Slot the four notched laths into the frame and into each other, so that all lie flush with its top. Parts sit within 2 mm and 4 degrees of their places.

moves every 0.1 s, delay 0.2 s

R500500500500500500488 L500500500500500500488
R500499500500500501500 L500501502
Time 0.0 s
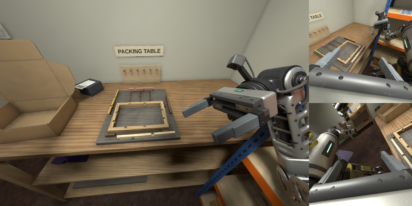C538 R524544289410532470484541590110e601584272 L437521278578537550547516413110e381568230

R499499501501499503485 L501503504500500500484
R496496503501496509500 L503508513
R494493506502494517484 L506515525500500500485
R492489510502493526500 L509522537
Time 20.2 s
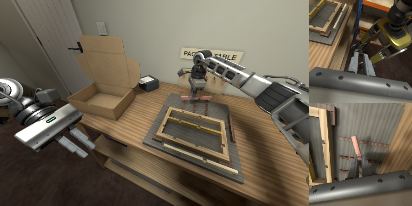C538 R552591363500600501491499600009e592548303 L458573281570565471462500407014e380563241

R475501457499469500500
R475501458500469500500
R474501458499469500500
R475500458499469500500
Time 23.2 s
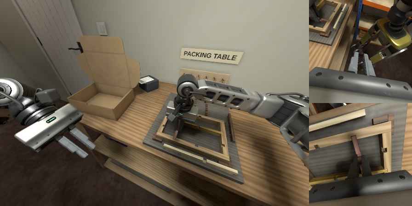C538 R527600320500600500408500539009e595555300 L458573281570566471462500407014e381563242

hold
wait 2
R500492500 L502501500
R500483500 L506502501
R501471500 L517503502
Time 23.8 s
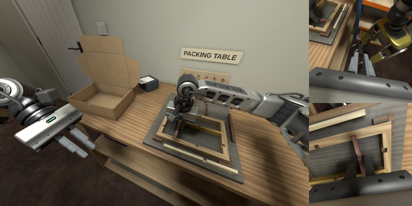C538 R527600320500600500408500539020e595554299 L458573281570566471462500407014e381563242

R503462500500500500496e501477504 L529505503
R510458501e508467500 L542508504
R520461503e515469493 L550509505
R532474505500501500500e523481484 L555510505
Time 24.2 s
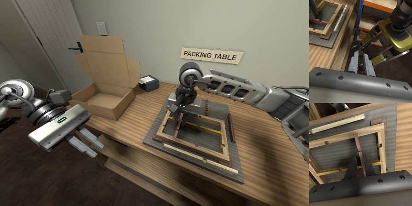C538 R528586320500600501408500539016e597545300 L467575282570566471462500408014e386567249

R542487506 L556511506
R548496506499501500500 L557511506
R549499507 L557510506
R549500507 L557511506
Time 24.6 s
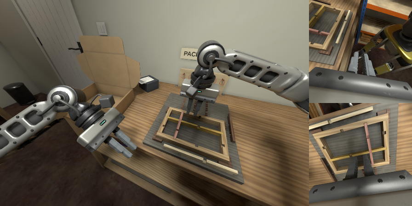C538 R543576322500600501409500540016e608540291 L491580284570566471462500408014e400572264

R547500506500501500500 L556511506
R540500505 L556511506
R531501504 L555511506
R519501503 L549510506
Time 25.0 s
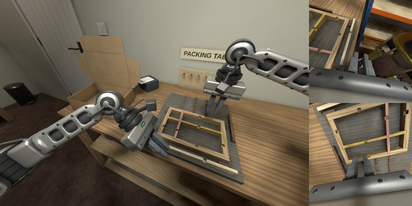C538 R564576325499600500409499542016e618539279 L516585286570566471462500408014e419574275

R509500502 L540508505
R503500501 L527505504
R501500500 L515503503
L506502502
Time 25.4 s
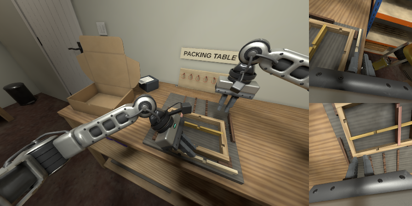C538 R571576326500600500409500542016e620539276 L536588288570566471462500408014e434574280

hold
L500500500
hold
hold
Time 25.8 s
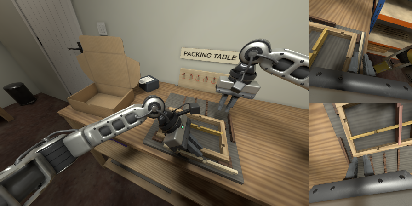C538 R571576326500600500409500542016e620539276 L539589289570566471462500407014e436574280

L497501502
L494503503
L493507503
L495510502
L497513501
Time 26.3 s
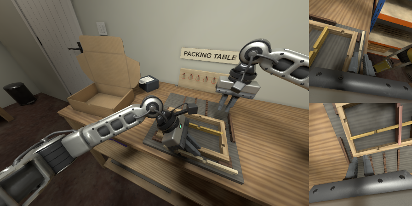C538 R571576326500600500409500542016e620539276 L537590290570565471462500407014e434575279

L499515501
L500516500
L500515500
L500511500
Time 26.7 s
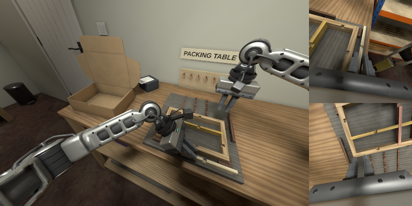C538 R571576326500600500409500542016e620539276 L536597290570565471462500407014e433578278

L500507500
L500503500
L500501500
L500500500500501500486
